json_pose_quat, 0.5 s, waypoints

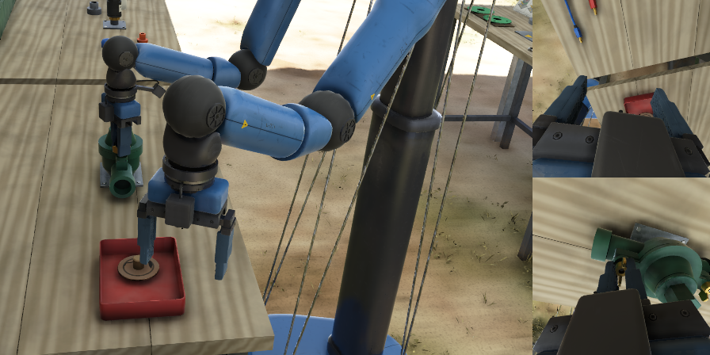R 525 -188 112, 0 0 -100, 21 -98 0, 16. L 627 459 269, 3 1 -100, 78 -62 1, 94. Camera 910 1146 810, -44 -76 -48, -89 45 9
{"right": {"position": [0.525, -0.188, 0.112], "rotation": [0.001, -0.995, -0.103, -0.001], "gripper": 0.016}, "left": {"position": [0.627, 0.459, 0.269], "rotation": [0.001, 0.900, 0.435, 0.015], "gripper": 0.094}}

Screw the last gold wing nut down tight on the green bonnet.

{"right": {"position": [0.525, -0.189, 0.110], "rotation": [0.001, -0.991, 0.130, -0.001], "gripper": 0.042}, "left": {"position": [0.628, 0.459, 0.269], "rotation": [-0.001, 0.900, 0.435, 0.015]}}
